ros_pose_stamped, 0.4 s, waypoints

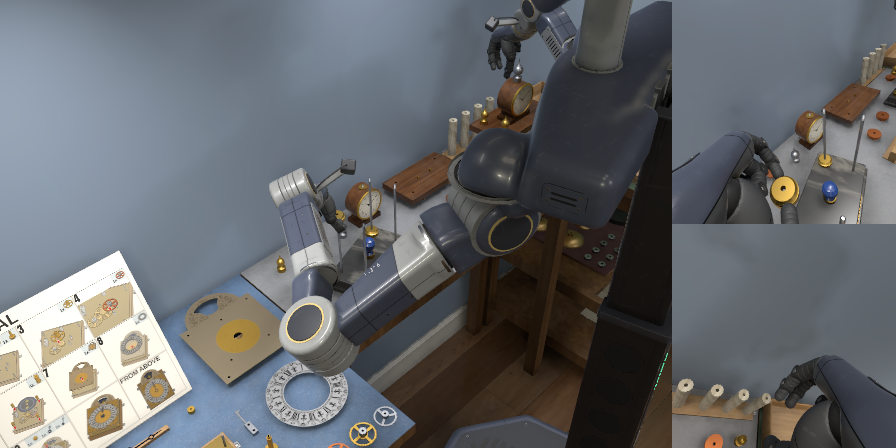R 402 -576 1063, 0 0 -100, 79 -61 0, 37, tips 15 21 124, 23 72 125, 6 73 125, -10 41 66, -22 39 59. L 466 62 1002, -26 -34 -91, -78 63 -2, 16, tips 17 -25 107, 18 -67 108, 6 -45 63, -10 -43 56, -22 -42 51. Base. Camera -199 930 1889, 47 -61 -63, -82 -57 -7
right_pose: {position: {x: 0.4017, y: -0.5756, z: 1.0630}, orientation: {x: 0.898, y: 0.440, z: -0.001, w: 0.002}}
right_gripper: {position: 0.0366}
right_thumb: {thumb_x: 0.0148, thumb_y: 0.0209, thumb_z: 0.1239}
right_index: {index_x: 0.0235, index_y: 0.0723, index_z: 0.1251}
right_middle: {middle_x: 0.0060, middle_y: 0.0727, middle_z: 0.1250}
right_ring: {ring_x: -0.0096, ring_y: 0.0406, ring_z: 0.0658}
right_little: {little_x: -0.0217, little_y: 0.0393, little_z: 0.0593}
left_pose: {position: {x: 0.4663, y: 0.0619, z: 1.0015}, orientation: {x: 0.418, y: -0.882, z: 0.100, w: 0.193}}
left_gripper: {position: 0.0161}
left_thumb: {thumb_x: 0.0174, thumb_y: -0.0250, thumb_z: 0.1068}
left_index: {index_x: 0.0178, index_y: -0.0670, index_z: 0.1081}
left_middle: {middle_x: 0.0062, middle_y: -0.0453, middle_z: 0.0627}
left_ring: {ring_x: -0.0101, ring_y: -0.0429, ring_z: 0.0559}
left_little: {little_x: -0.0218, little_y: -0.0416, little_z: 0.0512}
base: {forward: 0.0000, left: 0.0000, turn_left: 0.000}

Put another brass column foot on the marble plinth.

right_pose: {position: {x: 0.4018, y: -0.5754, z: 1.0630}, orientation: {x: 0.898, y: 0.440, z: -0.001, w: 0.001}}
right_gripper: {position: 0.0370}
right_thumb: {thumb_x: 0.0147, thumb_y: 0.0210, thumb_z: 0.1239}
right_index: {index_x: 0.0234, index_y: 0.0718, index_z: 0.1250}
right_middle: {middle_x: 0.0060, middle_y: 0.0721, middle_z: 0.1249}
right_ring: {ring_x: -0.0097, ring_y: 0.0402, ring_z: 0.0656}
right_little: {little_x: -0.0215, little_y: 0.0393, little_z: 0.0593}
left_pose: {position: {x: 0.4665, y: 0.0622, z: 0.9172}, orientation: {x: 0.418, y: -0.882, z: 0.100, w: 0.192}}
left_gripper: {position: 0.0009}
left_thumb: {thumb_x: 0.0174, thumb_y: -0.0318, thumb_z: 0.1038}
left_index: {index_x: 0.0188, index_y: -0.0590, index_z: 0.1050}
left_middle: {middle_x: 0.0063, middle_y: -0.0446, middle_z: 0.0629}
left_ring: {ring_x: -0.0102, ring_y: -0.0432, ring_z: 0.0557}
left_little: {little_x: -0.0212, little_y: -0.0413, little_z: 0.0515}
base: {forward: 0.0002, left: 0.0000, turn_left: 0.000}
